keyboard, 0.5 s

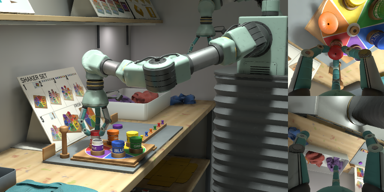R 303 141 2092, 0 100 0, -50 0 -87, 142, tips 0 -82 147, 71 41 147, -71 41 147. L -168 364 1439, 0 100 0, 84 0 -55, 36, tips 0 25 146, 23 -14 145, -23 -13 146. Base. Camera 447, 0 16 99, 100 0 0

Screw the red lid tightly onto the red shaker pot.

L> d2 r1 w2 x15
